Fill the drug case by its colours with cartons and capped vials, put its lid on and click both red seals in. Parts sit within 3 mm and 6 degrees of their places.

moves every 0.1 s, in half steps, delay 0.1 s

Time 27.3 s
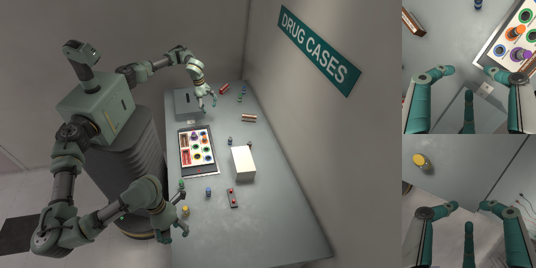C548 R473699314528594480520473406047t500468647i527515647m472516647e393657298 L504702486523596485471493405061t500539647i533480646m467481647e464660556

L543506628491446511500
L543506625491448511500
L542506627491448511500
L542506627491448511500
L543506628494446510500
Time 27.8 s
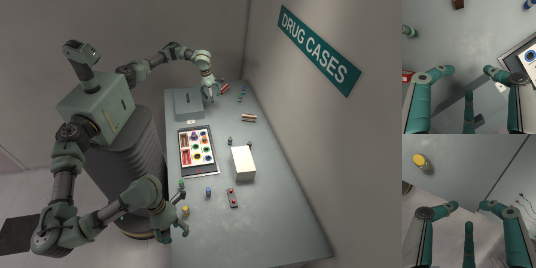C548 R473698314528594479520473406047t500468647i527515647m472516647e393657298 L513703510520597487506485401061t500539647i533480646m467481647e453659566

L543506625494446510500
L543504625494446510500
L543504625494448510500
L543504625494446510500
L542506627494446510500
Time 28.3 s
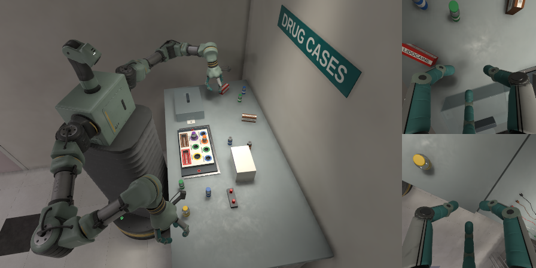C548 R473698314528594479520473406047t500468647i527515647m472516647e393657298 L521705534517598488541483410061t500539647i533480646m467481647e448658570

L543506625494446510500
L541508624494448510500
L539518618497450510500
L537532607498454508500
L525542580499466506500
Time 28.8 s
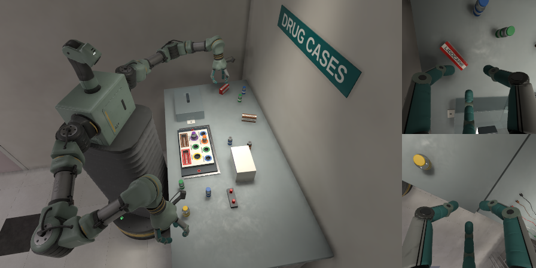C548 R473698314528594479520473406047t500468647i527515647m472516647e393657298 L529707558513599489570483430061t500539647i533480646m467481647e451658568

L515546550501478503500
L505534524
hold
hold
hold
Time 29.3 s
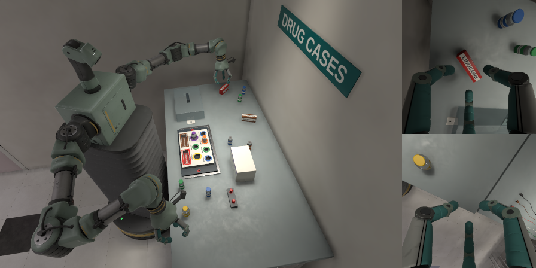C548 R473698314528594479520473406047t500468647i527515647m472516647e393657298 L532714566512599491578485440061t500539647i533480646m467481647e455660565

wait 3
L497498498
L496496495
hold
L496496495
hold
